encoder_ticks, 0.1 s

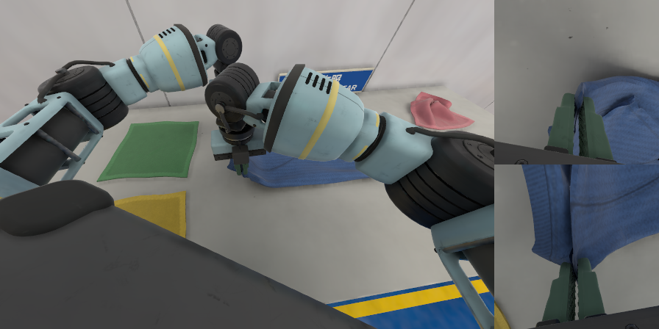R joints 118 -11 -83 78 -95 98 59, 433 137 903, 2 -4 -100, 49 -87 4, 5. L joints 116 35 -79 73 85 -95 -113, 625 252 904, 2 -4 -100, 50 -86 4, 7. Torso joints 360. Base. Head 22 52. Camera 200 28 1254, 57 23 -79, 37 -93 0
3387,1925,1099,2941,965,3167,2721,5,3369,2449,1153,2880,3016,962,767,7,360,0,0,2048,2298,2641

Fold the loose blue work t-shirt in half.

3402,1952,1122,2960,983,3180,2714,0,3393,2419,1157,2852,3018,934,770,7,360,0,0,2048,2298,2641
